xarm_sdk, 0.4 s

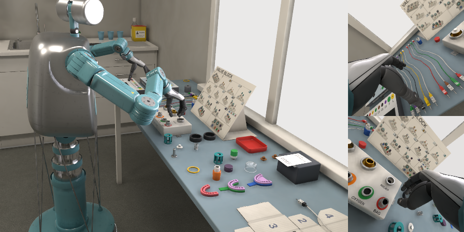R 501 -177 114, 0 0 -100, 100 -6 0, 22, tips 16 29 124, 24 65 125, 6 65 125. L 464 311 164, 0 0 -100, -100 0 0, 96, tips 15 12 123, 21 -106 124, 4 -106 125. Base. Camera -110 -1646 716, 36 86 -36, 93 -37 3
right.set_servo_cartesian([501.4, -177.4, 114.3, -180.0, -0.1, 86.8])
right.set_gripper_position(192)
right.move_thumb(15.6, 28.5, 124.4)
right.move_index(23.8, 65.1, 125.4)
right.move_middle(6.2, 65.2, 125.4)
left.set_servo_cartesian([463.7, 310.8, 164.5, -179.8, -0.2, -90.2])
left.set_gripper_position(850)
left.move_thumb(15.1, 12.0, 123.1)
left.move_index(21.2, -105.6, 124.2)
left.move_middle(4.1, -106.2, 125.3)
base.move(0.0, 0.0, 0.0)

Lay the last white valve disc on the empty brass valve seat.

right.set_servo_cartesian([481.0, -274.7, 99.9, -179.8, 0.1, 86.7])
right.set_gripper_position(198)
right.move_thumb(15.7, 28.3, 124.4)
right.move_index(23.7, 65.2, 125.3)
right.move_middle(6.3, 65.2, 125.4)
left.set_servo_cartesian([463.8, 310.8, 164.7, -179.8, -0.1, -90.2])
base.move(0.0, -0.1, 0.0)
